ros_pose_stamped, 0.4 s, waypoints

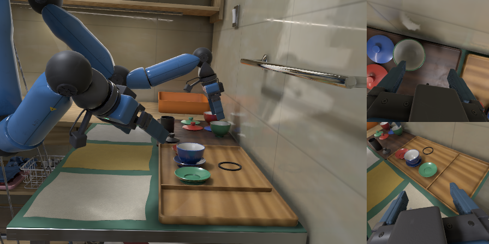R 454 -333 975, 54 61 -57, 75 -66 0, 94. L 712 241 910, 34 1 -94, 5 -100 0, 94. Base. Camera 484 -1059 1159, 7 97 -22, 100 -6 6
right_pose: {position: {x: 0.4540, y: -0.3332, z: 0.9748}, orientation: {x: -0.808, y: -0.366, z: -0.421, w: 0.190}}
right_gripper: {position: 0.0940}
left_pose: {position: {x: 0.7116, y: 0.2414, z: 0.9098}, orientation: {x: -0.985, y: -0.025, z: -0.171, w: 0.002}}
left_gripper: {position: 0.0940}
base: {forward: 0.0000, left: 0.0000, turn_left: 0.000}

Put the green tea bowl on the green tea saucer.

right_pose: {position: {x: 0.4540, y: -0.3333, z: 0.9748}, orientation: {x: -0.808, y: -0.366, z: -0.421, w: 0.190}}
left_pose: {position: {x: 0.7287, y: 0.2943, z: 0.8884}, orientation: {x: -0.984, y: -0.040, z: -0.172, w: 0.007}}
